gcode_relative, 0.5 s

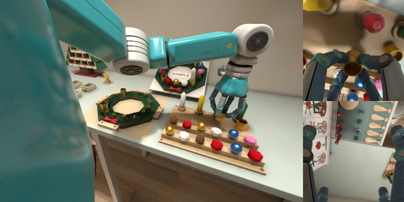R 521 -256 406, 0 0 -100, 0 100 0, 126, tips 0 -73 123, 72 0 123, 0 72 123, -72 0 123. L 508 233 67, 0 1 -100, 99 14 0, 22, tips 0 17 123, 19 0 123, 0 -19 123, -17 0 123. Base. Head 57 31. Camera 126 75 314, 47 72 -51, 83 -55 0

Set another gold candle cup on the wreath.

T2 G91 G1 X-65.9 Y91.9 Z23.1 A-0.2 B0.0 C42.3 S7.3
T2 M100 (thumb) 0.0 0.2 -0.5
T2 M100 (index) 0.0 0.0 -0.3
T2 M100 (middle) 0.0 -0.1 -0.4
T2 M100 (ring) -0.1 0.0 -0.6
